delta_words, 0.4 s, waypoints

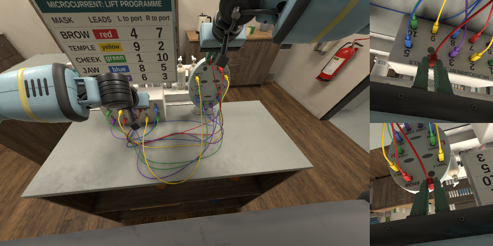R 88 164 455, -7 76 64, -99 -1 -10, 11. L -184 333 405, -7 76 65, -99 0 -10, 11. Base. Camera 487, 0 73 68, 100 0 0

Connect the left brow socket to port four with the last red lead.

R down 45 away 10 cw 1 close 11 L down 45 away 5 ccw 1 close 11 B500500500
